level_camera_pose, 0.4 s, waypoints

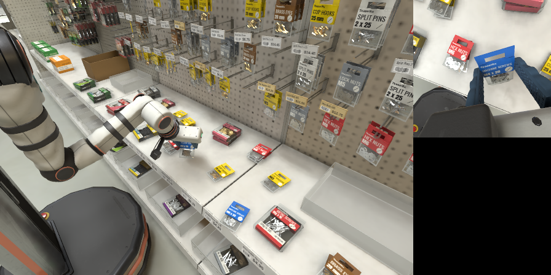R -123 497 637, 14 85 50, 97 -2 -24, 55. Camera 582, -3 60 80, 100 5 0
R469624409514585550597498476055

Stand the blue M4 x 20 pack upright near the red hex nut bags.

R467624406525567570595495471046
